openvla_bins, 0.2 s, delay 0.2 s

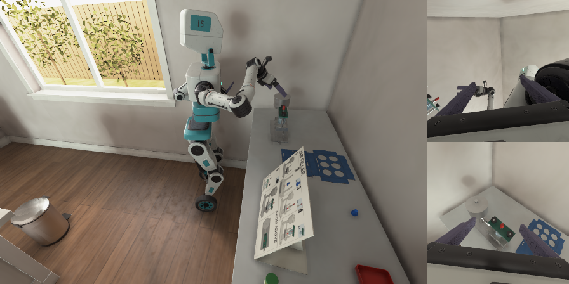R 392 -316 1186, 69 37 62, 39 54 -75, 128. L 91 -491 1474, 37 -35 -86, -81 -57 -12, 128. Base. Camera 823, -6 -80 -60

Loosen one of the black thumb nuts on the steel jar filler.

129 127 129 128 128 128 255 127 128 128 128 128 128 255 128 128 127
